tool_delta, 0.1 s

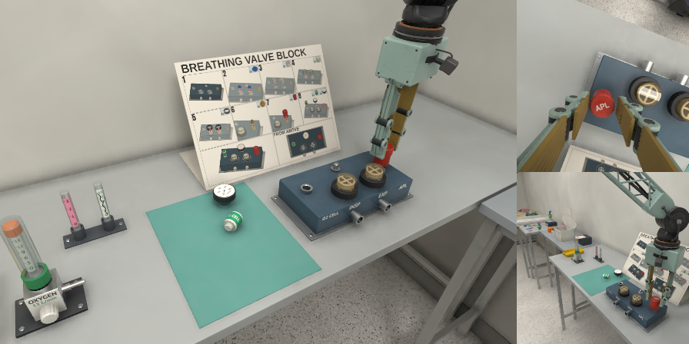R 316 399 703, 0 100 0, -73 0 -68, 49. Base. Camera 512, 2 57 82, 100 -4 0

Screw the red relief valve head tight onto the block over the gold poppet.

R500500500500500459500 B500500500
